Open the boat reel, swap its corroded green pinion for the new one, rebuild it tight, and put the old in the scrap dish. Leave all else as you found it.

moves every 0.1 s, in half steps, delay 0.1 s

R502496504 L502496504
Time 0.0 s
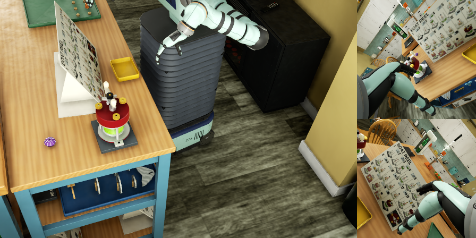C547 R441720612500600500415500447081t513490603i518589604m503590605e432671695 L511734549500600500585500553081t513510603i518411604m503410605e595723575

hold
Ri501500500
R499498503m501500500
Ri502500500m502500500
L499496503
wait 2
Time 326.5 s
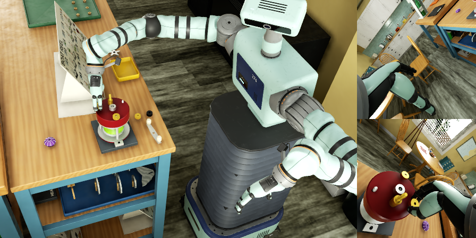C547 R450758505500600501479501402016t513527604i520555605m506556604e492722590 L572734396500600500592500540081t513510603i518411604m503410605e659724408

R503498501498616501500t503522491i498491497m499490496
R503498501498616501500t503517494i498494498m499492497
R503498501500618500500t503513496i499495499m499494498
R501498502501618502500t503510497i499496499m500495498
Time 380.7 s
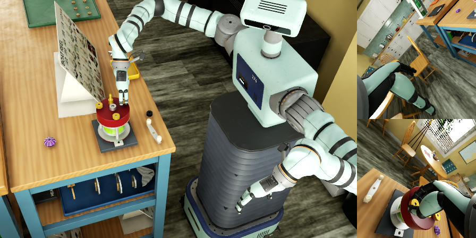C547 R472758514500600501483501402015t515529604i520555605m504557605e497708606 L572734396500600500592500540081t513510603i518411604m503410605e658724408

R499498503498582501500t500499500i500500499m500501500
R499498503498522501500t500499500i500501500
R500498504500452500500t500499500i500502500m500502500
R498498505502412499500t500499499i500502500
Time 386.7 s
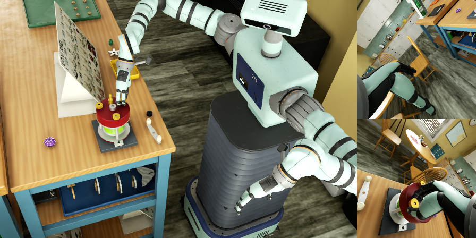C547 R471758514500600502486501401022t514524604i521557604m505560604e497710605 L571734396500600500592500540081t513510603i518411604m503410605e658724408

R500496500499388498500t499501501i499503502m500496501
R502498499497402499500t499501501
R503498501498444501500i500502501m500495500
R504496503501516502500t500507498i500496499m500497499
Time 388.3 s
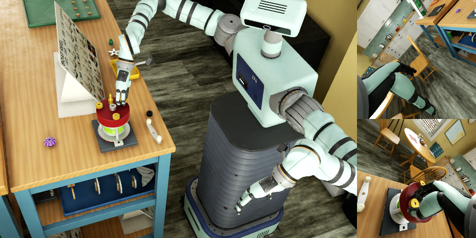C547 R471758514500600501493501400022t513524604i520559605m505559606e496712604 L571734396500600500592500540081t513510603i518411604m503410605e658724408

R503496501499386498500t499501500m500498499
R502496499500398500500t500509498i500497500m500495499
R502496499498432501500t501518494i499492498m500490497
R503496501500500500500t502527488i499488496m499487495
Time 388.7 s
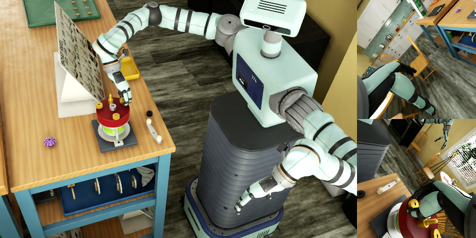C547 R471758514500600500566500425020t514525604i520557605m505557605e492719590 L571734396500600500592500540081t513510603i518411604m503410605e658724408

R505496502503564501500e511482551
R506496503503600501500t502526489i499490497
R505496502501612502500m500489496
R503496501499612503500
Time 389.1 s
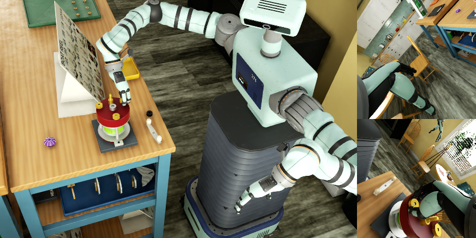C547 R471758514500600501521501402016t511527604i521555604m504557604e496713603 L571734396500600500592500540081t513510603i518411604m503410605e659724408

R502496499498610501500t504518494i498493499m500491497
R500496500498600501500t501504499i500499500m500497499
R498496501498576501500t500498500i500503500m499499499
R497496504498516501500t502498500i500504500m499500499
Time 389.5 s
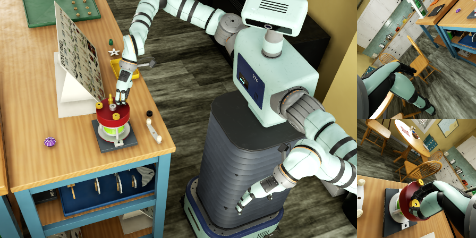C547 R472758513500600501447500415017t509527604i520553604m505559605e498703605 L572734395500600500592500540081t513510603i518411604m503410605e659723408

R498498505500456500500t502498500i500504500m499501499
R500498504502418499500e492542502
R500498504500400500500
R499498503499392498500
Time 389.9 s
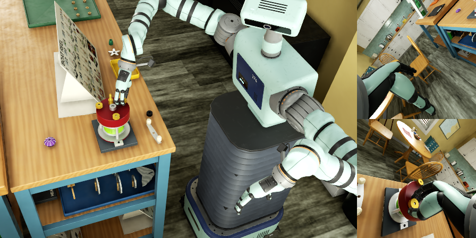C547 R472758514500600502482501402022t511524604i521558604m504559604e497710605 L571734396500600500592500540081t513510603i518411604m503410605e658724408

R500496500499388498500t502500501i499501501m501500501
R502496499497402499500i499503501m501497501
R503498501498428501500m501497501
R504498503501482502500t500499500m501496500
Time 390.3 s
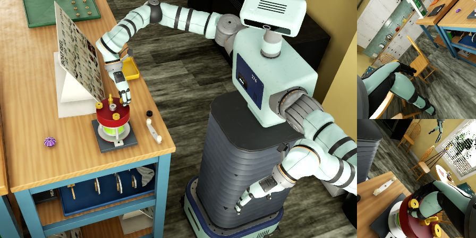C547 R471758513500600500555500416023t513523605i520560605m505558605e493718593 L571734396500600500592500540081t513510603i518411604m503410605e658724408

R504496503501538502500t500504499i500498500m500500499
R504496503500582500500t501513496i500493499m500497498
R502498504500606500500t502523492i499489497m500492496
R504498503500612500500t504527488i499487496m500488495e521442545
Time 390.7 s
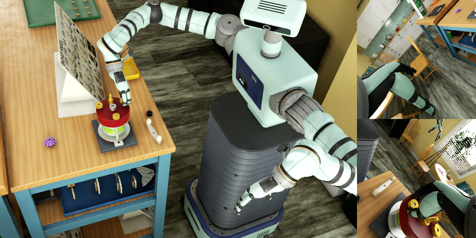C547 R471758514500600501521501402019t512526604i520557605m505557604e496714603 L571734396500600500592500540081t513510603i518411604m503410605e659724408

R505496502498610501500t504521491i499491497m499490496
R504494500498596501500t504508498i499497500m499496499
R504494498498578501500t505497501i499502501m499500500
R502494499498548501500t506496501i499503500m500501500
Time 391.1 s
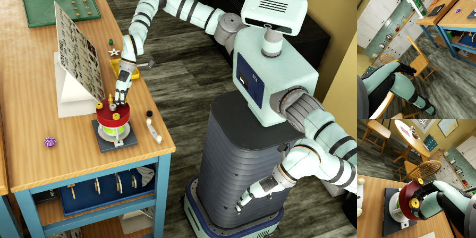C547 R472758514500600501447501415016t504528603i520555605m505558605e498703605 L572734396500600500592500540081t513510603i518411604m503410605e659723408

R501494502499518503500t506497501i500503500
R502496504501504502500i500502500
hold
R502498504500498500500
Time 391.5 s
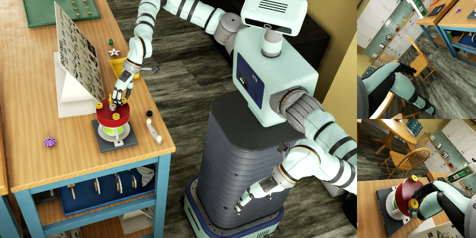C547 R472758513500600500435500424023t511524604i520559605m505559605e498702604 L571734396500600500592500540081t513510603i518411604m503410605e659723408

R502498504500476500500i500499500
R502498504500448500500
R500498504502424499500
R499498503500406500500t502499500i500501500m500501500
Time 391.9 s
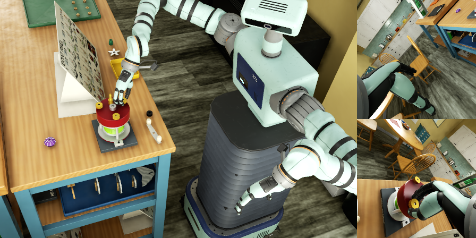C547 R472758514500600501458501409022t511524604i520558605m505560605e498706606 L571734396500600500592500540081t513510603i518411604m503410605e659723408

R498498501497406499500t502501501i500497501
R499496503497420499500m500501501
R503496501498464501500t501502500i500496500
R503498501501518502500t501508498i499496499m500496500
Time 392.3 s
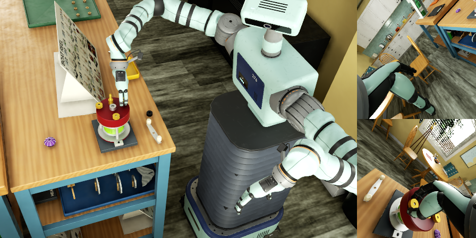C547 R471758513500600500519500402022t512524605i520556606m505561605e496713602 L571734396500600500592500540081t513510603i518411604m503410605e659723408

R504498503503562501500t502521492i499491496m500490496
R505496504500590500500t503526489i498488496m499488495
R504496503498594501500t505527488i498487495m499489495
R503494501498578501500t509528487i497485495m499487495
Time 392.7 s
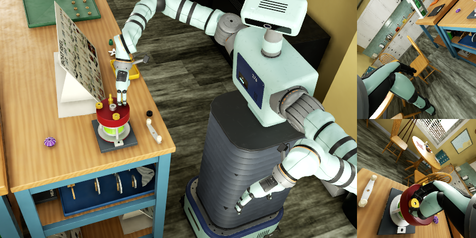C547 R472758514500600501469501405016t507528603i521555605m505558604e498705606 L572734396500600500592500540081t513510603i518411604m503410605e659723408

R500494500498554501500t512530485i497484494m499485494
R496494502498526501500t513531484m499483493
R496494505500508500500t511529485i498488495m500484493
Rt511526487i498490496m500486494
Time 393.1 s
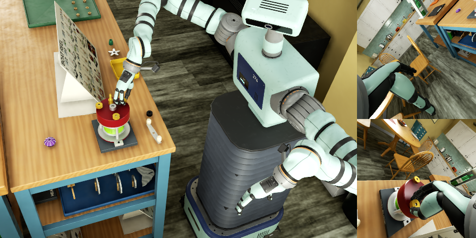C547 R472758513500600500440500420014t508529603i520551604m505558604e498702605 L572734395500600500592500540081t513510603i518411604m503410605e659723408

Rt511523490i498492497m500487495
R501498502500500500500t510522490m499488495
hold
Rt510522490
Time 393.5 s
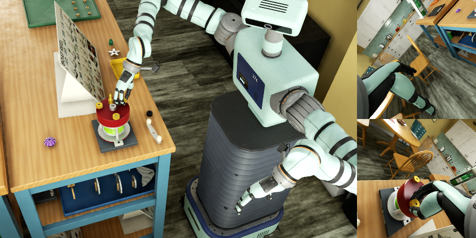C547 R472758513500600500440500420014t510528603i520552604m506559604e498702604 L572734396500600500592500540081t513510603i518411604m503410605e659723408

hold
R501498502500500500500
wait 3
R501498502500500500500
hold
hold
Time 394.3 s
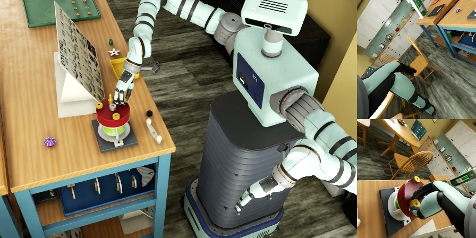C547 R472758513500600500441500419015t511528603i520552604m506559604e498702604 L571734396500600500592500540081t513510603i518411604m503410605e659723408

hold
Rt508519493i498493498m499489496
Rt504508498i499497499m499495499
Rt500499500i500501500m500501500
hold
Rt500499500i500502500m500502500
Rm500501500
Rt501499500i500502500m500502500
R499496503500488500500t501498500i500503500
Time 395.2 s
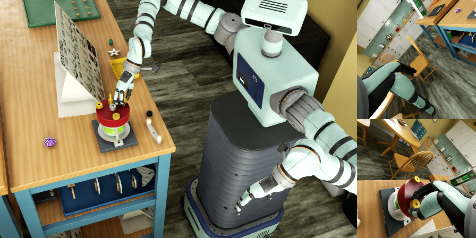C547 R472758513500600500441500419019t511526604i520554604m506561605e498702604 L571734396500600500592500540081t513510603i518411604m503410605e659723408

R496494505500468500500t501498499m500501500
R497494506500438500500i500501500m500498500
R498498505500410500500t500498500m500497500
R497498504500394500500t500497501i500501500m500497500
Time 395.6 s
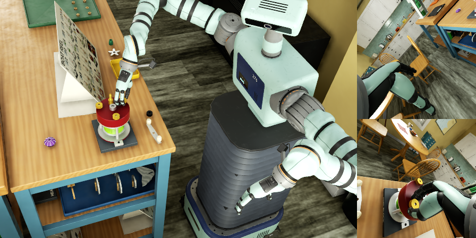C547 R472758514500600501472501404023t512524603i520557604m506561605e497707605 L572734396500600500592500540081t513510603i518411604m503410605e659723408

R499498503500390500500t501497502i500502501m499500501
R501498502497408499500t501502501i500502501m499496501
R503496501497438499500m500501501
R503496501500490500500t501510498i499495499m500495499
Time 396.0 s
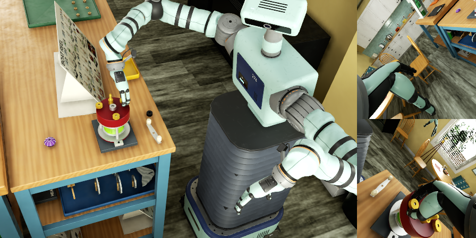C547 R471758514500600500543500410024t512522605i520559605m505558606e494716596 L571734396500600500592500540081t513510603i518411604m503410605e659723408

R504498503500546500500t503523492i498487497m500489496
R505498504501586502500t504534483i497481494m499482492
R504496503501606502500t505534482i498484494e520444544
R503496501498604501500t508533482i498484494m499481491
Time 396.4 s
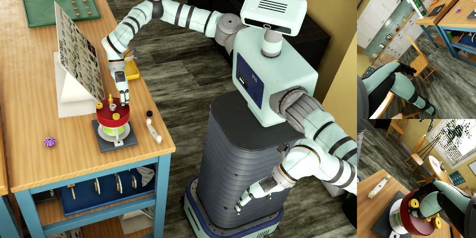C547 R471758514500600501504501400015t508527603i520553604m505557605e497709604 L572734396500600500592500540081t513510603i518411604m503410605e659723408

R501494502497592499500t512532483
R498494501497560499500t515530485i497487495
R498494501498524501500t517526489i497491497m498484494
Rt518521492i497495498m498488495
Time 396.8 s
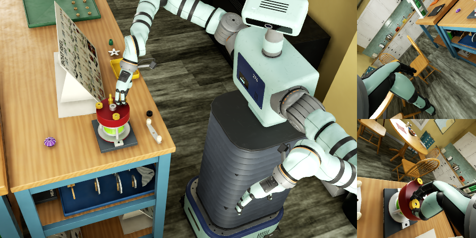C547 R472758513500600500452500412012t502529602i522550604m507557605e499702605 L572734395500600501592500540081t513510603i518411604m503410605e659723408

Rt519515495i497498499m498491496
R501498502500500500500t516509498i497500500m499493498
Rt514509498i497498499
hold
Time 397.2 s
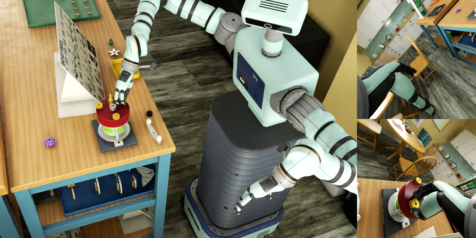C547 R472758513500600499451499413016t506527603i521553605m505557605e499702605 L571734396500600500592500540081t513510603i518411604m503410605e659723408

hold
hold
R504496503500502500500t509509498i499496499m500495498
R502494504502504499500t504503500i500498500m500498500
R502496504502504499500t500499500i500501500m500501500
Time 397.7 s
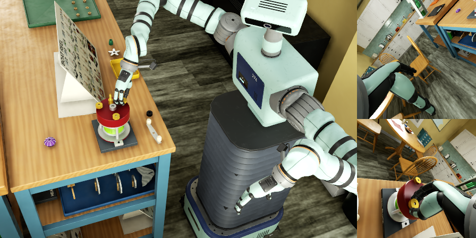C547 R471758513500600500450500413017t508526604i520555605m505557605e499702605 L571734396500600500592500540081t513510603i518411604m503410605e659723408

R504490503t500499500m500501500
R504464503t500498500i500502500m500502500
R500438509t501500500i500499500m500499500
R493434542t501496500i500502500m500502500
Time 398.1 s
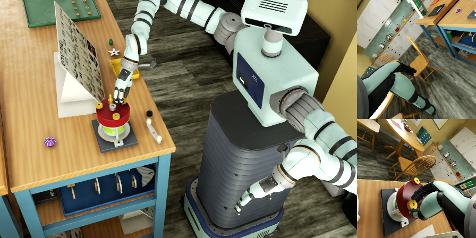C547 R472753514500600500449500414021t508524604i520557605m505558605e500699606 L571734396500600500592500540081t513510603i518411604m503410605e659723408

R484446578500504500500t503490501i500508500m500508500
R477468604500508500500t503488501i500510500m500509500
R476488618500510500500t503491500
R474498624500512500500t502495500m500502500
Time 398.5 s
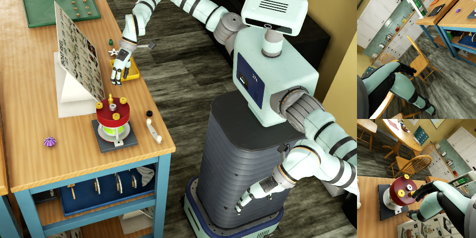C547 R468744528500600500446500416034t510517605i520563605m505564606e506697617 L572734396500600500592500540081t513510603i518411604m503410605e659723408

R474498624500510500500t502498500
R475498621502510499500
R474502619502512499500
R474510619502512499500
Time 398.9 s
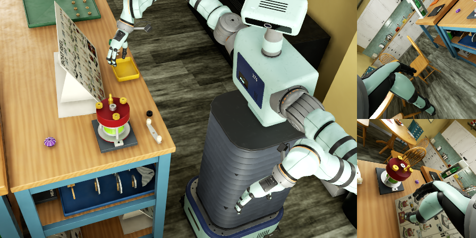C547 R462744559500600500439500421042t512512605i520566605m505567606e523698636 L571734396500600500592500540081t513510603i518411604m503410605e659723408

R474520619502510499500
R476536614500510500500
R477550609501512502500
R479562603503512501500
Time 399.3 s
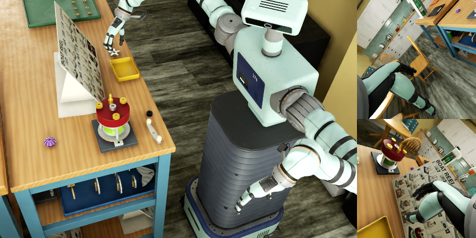C547 R456751585500600499432500427042t513512605i520566605m505567606e532698643 L571734396500600500592500540081t513510603i518411604m503410605e659723408

R479568599502510499500
R480570596500510500500
R479568594501510502500
R481564589503510501500
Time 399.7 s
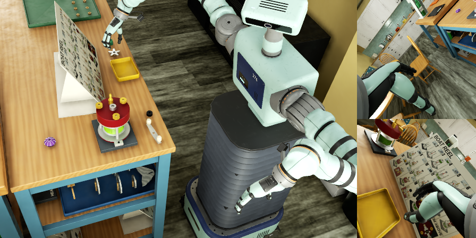C547 R451766607500600499426500432042t513512605i520566605m505566606e533700644 L571734396500600500592500540081t513510603i518411604m503410605e659723408

R485558580503508501500
R488548567501506502500
R490538555501506502500
R493528542501506502500
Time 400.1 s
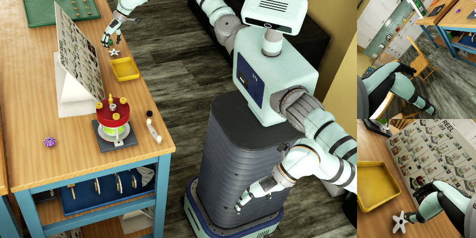C547 R448778622500600500423500436042t513512605i520566605m505566606e530703643 L571734396500600500592500540081t513510603i518411604m503410605e659723408

R495520530
R499510516
hold
hold
